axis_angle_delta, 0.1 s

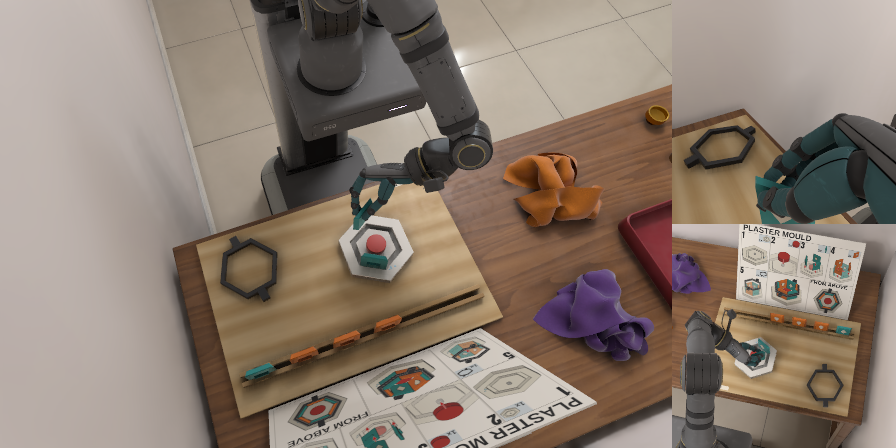R 415 -61 146, 42 -55 -72, -80 -60 -1, 5, tips 13 30 105, 18 47 106, 3 48 105. Base. Camera 729 -212 870, -39 12 -91, 32 95 -1

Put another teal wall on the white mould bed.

position: -0.3 -0.1 -3.4; rotation: 0.03 0.04 -1.00 7.0; gripper: 0.0; thumb: 0.1 0.9 -0.3; index: 0.0 -0.5 -0.2; middle: 0.1 -0.4 -0.1
base: 0.0 0.0 0.0
